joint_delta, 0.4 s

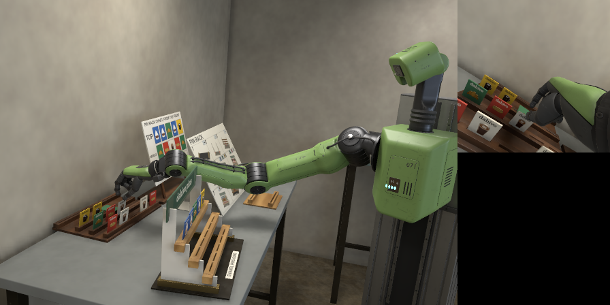R joints 35 53 62 -61 47, 549 -719 86, 17 -38 -91, 39 -82 42, 0, tips 20 41 124, 21 68 126, 5 35 76, -9 33 67. Torso joints 567. Base. Camera 1215 385 552, -70 -67 -23, -70 71 7

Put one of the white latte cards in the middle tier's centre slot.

R476493484537517500t500500500i500500500m500499501r500499499 B500500500
